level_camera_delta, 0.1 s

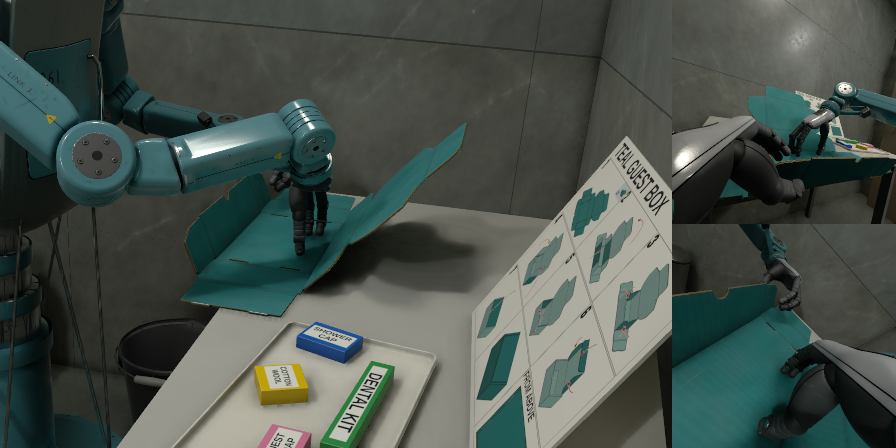R -16 440 1144, 1 100 0, 21 0 98, 70, tips 14 6 124, 21 88 125, 4 94 125. L -105 411 1313, -3 44 -90, -92 35 20, 39, tips 16 -22 124, 21 -74 125, 4 -78 125. Camera 456, 2 34 94, 100 -7 0

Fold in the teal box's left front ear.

R497522494497500502501t501498500i500502500m500498501 L507507510518502501501t499503500i500499500m500502500
